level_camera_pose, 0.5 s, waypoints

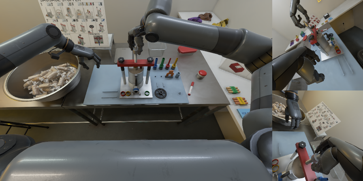R 0 323 452, 2 100 1, -60 1 80, 35, tips 17 20 123, 26 72 125, 6 72 125, -13 41 63. L -262 420 428, 0 100 0, -95 0 -32, 42, tips 17 -17 123, 26 -77 124, 6 -76 124, -13 -41 66. Base. Head 0 58. Camera 653, 0 85 52, 100 0 0
R500581363502600501440501580035t500500500i500500500m500500500r500500500 L434605357500600500405500468042t500500500i500500500m500500500r500500500 B500500500 E500500

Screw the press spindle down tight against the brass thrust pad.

R500581363502600501401502489025t500505500i500495500m500495500r500500503 Lr500500499
